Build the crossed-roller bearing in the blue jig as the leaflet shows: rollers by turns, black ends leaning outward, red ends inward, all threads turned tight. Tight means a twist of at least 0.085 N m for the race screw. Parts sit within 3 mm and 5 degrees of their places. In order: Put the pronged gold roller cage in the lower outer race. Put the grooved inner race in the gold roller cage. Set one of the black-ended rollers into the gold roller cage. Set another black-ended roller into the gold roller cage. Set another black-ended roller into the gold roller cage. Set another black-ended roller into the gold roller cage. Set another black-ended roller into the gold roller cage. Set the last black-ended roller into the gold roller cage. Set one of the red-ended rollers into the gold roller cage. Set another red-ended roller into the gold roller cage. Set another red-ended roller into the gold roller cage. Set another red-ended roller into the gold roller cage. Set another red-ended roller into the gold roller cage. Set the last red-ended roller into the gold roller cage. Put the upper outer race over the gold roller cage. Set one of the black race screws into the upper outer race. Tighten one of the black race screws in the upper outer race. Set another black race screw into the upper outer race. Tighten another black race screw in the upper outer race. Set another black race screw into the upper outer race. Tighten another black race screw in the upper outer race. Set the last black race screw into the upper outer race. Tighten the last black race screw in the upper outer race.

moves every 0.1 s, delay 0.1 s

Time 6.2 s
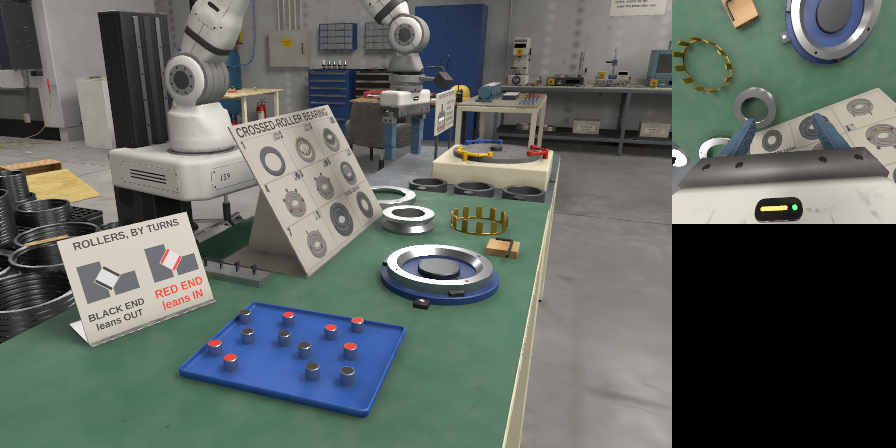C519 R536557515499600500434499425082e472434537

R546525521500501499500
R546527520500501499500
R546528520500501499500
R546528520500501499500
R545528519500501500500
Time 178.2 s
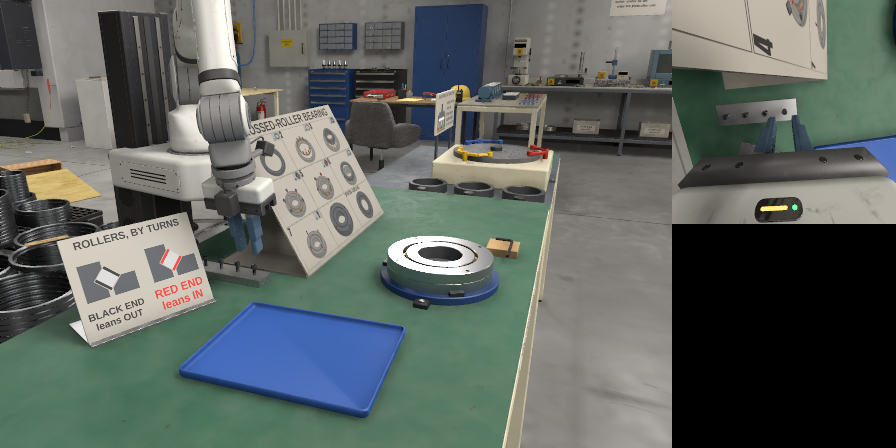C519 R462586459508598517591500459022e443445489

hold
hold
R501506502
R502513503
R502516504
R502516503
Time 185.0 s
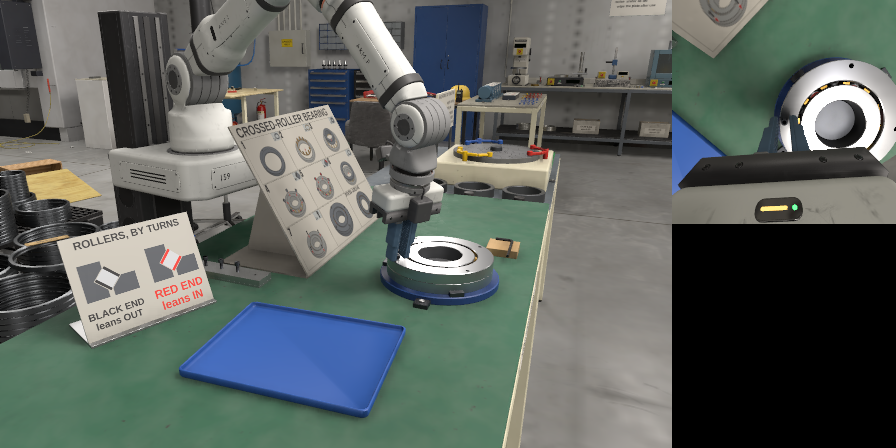C519 R525588455490598516586500551015e482467494

R500500501491500495500
R499500501489500494500
R499499500490499494500
R500500500494500496500
R500499500497500498500
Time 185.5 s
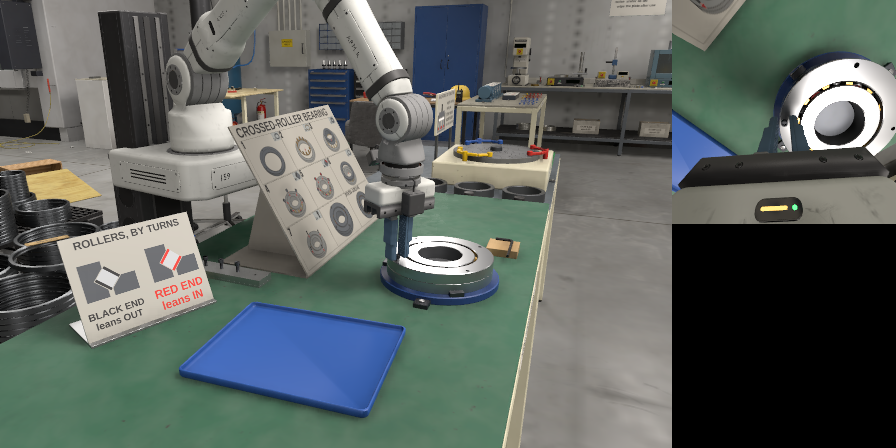C519 R525588455499600501586500551015e480460498

hold
hold
hold
R500501500
R500501500500500500485
hold
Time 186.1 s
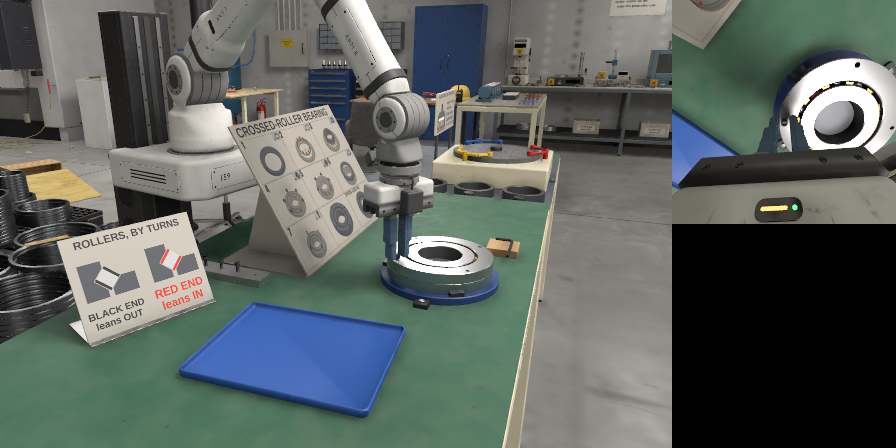C519 R525588455500600500586500551015e479459498

hold
hold
hold
hold
R500501500500504500500
R500501500500523500500
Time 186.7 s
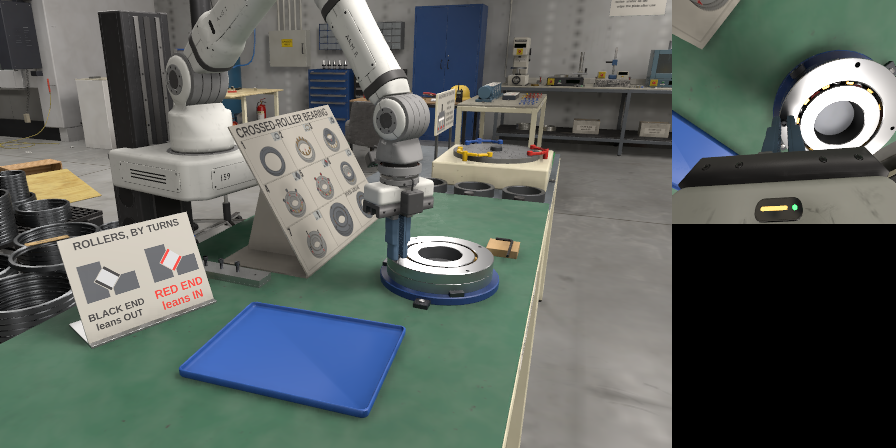C519 R525588455500600500586500551008e480459498

R500501499500543501500
R500501499500554501500
R499501499500557500500
R499501499500557500500
R499501499500557500500
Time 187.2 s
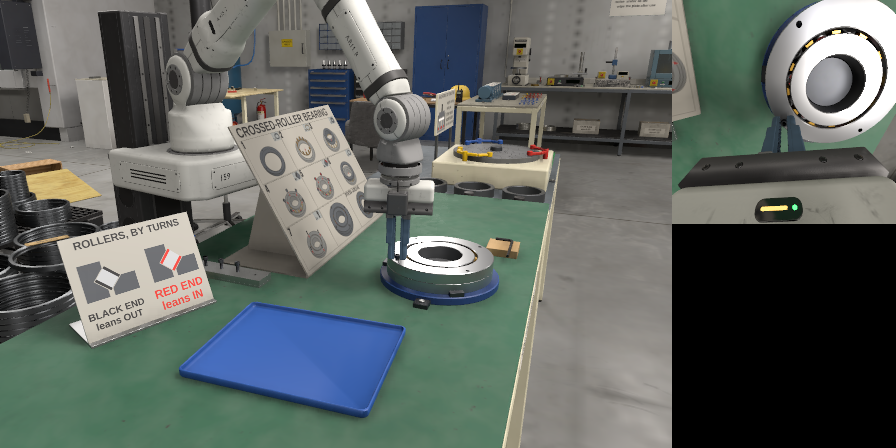C519 R525588455500600500596500471008e480460498

R499501499500557501500
R499501500500557501500
R499501500500557501500
R499501500500557501500
R499501500500557501500
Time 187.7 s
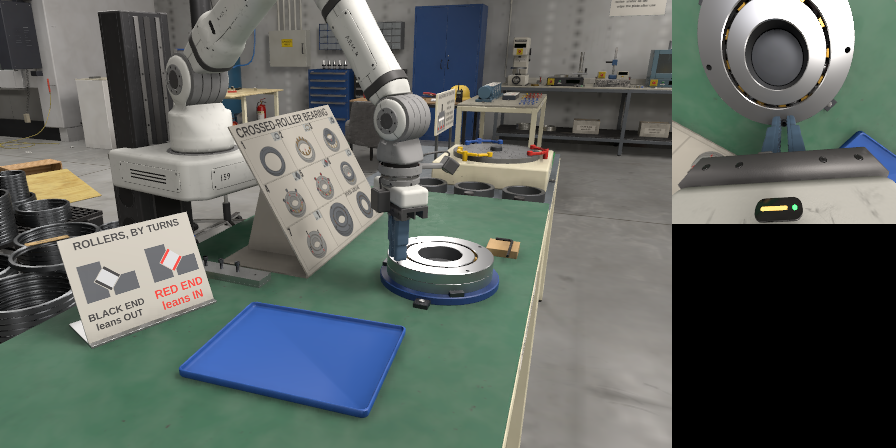C519 R526588455500600500524500403008e480460498

R499501500500557501500
R499501500500556500500
R499501500500556500500
R499501500500557501500
R499501500500557501500
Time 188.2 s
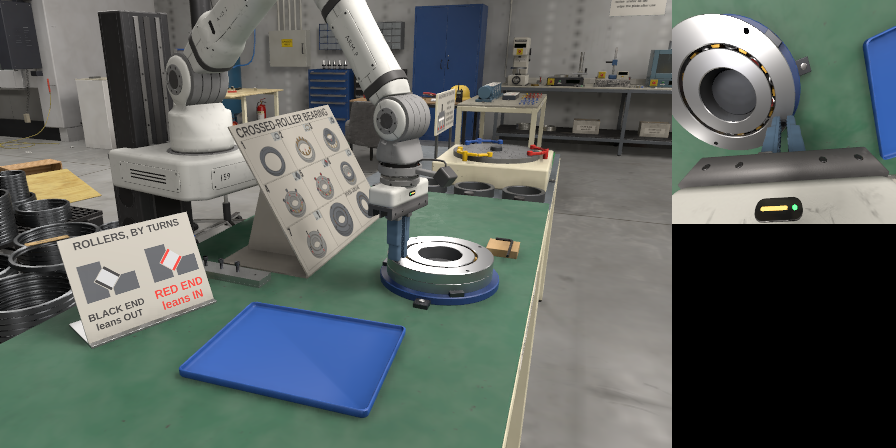C519 R526588455500600500429500429008e480460498

R499501500500557500500
R499501500500557500500
R499501500500557500500
R499501500500556501500
R499501500500556501500
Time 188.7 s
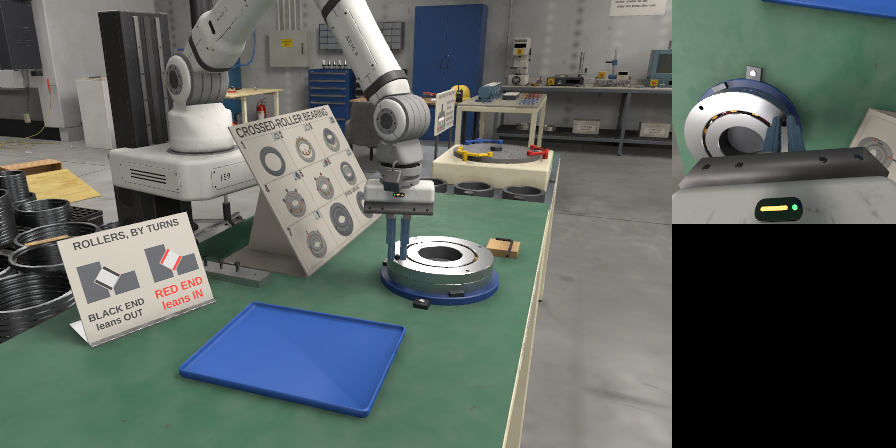C519 R525588455500600500403500525008e480460498

R500501500500557500500
R500501500500557500500
R500501500500557500500
R500501500500557500500
R500501500500556500500
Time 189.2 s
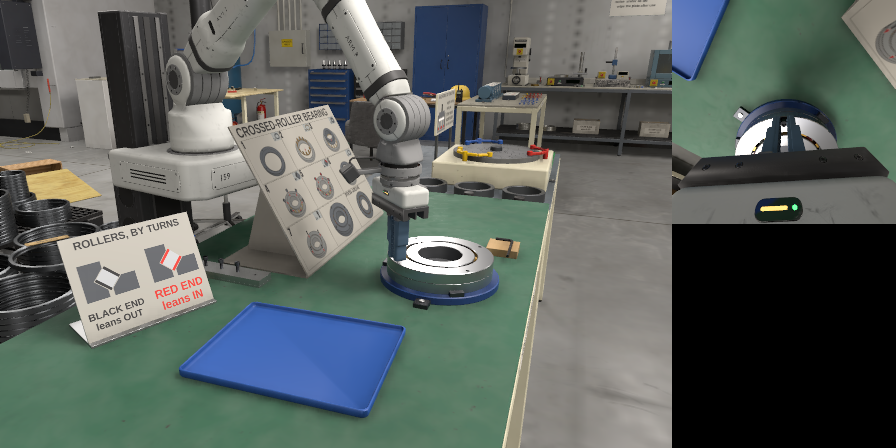C519 R525588455500600500472500596008e480460498

R500501500500556501500
R500501500500553501510
R500501500499534500507
R500501500499513500500
R500501500500502500500
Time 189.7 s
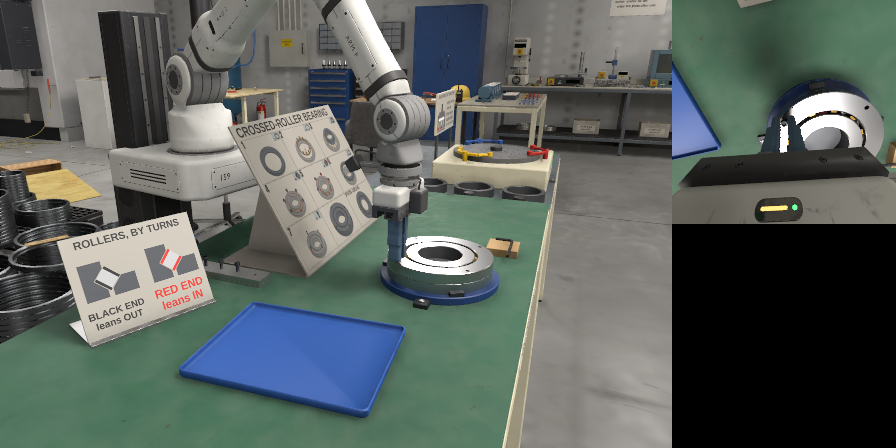C519 R525589455500600500550500587014e480460498

R500500500500496500500
R500499500500478500500
R500499500500457500500
R500499500500447500500
R500500500500445500500
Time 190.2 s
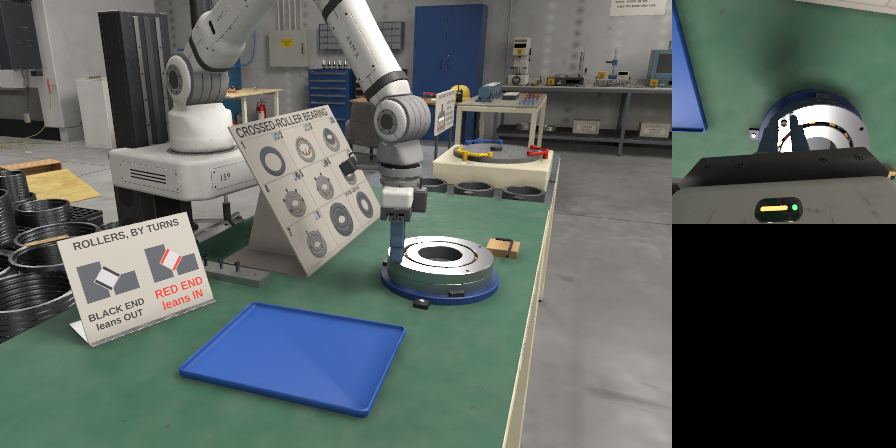C519 R525589455500600500512500599015e480460498

R500500500500445500500
R500500500501444500500
R500499500501444500500
R499499500500445499500
R499500500500445499500
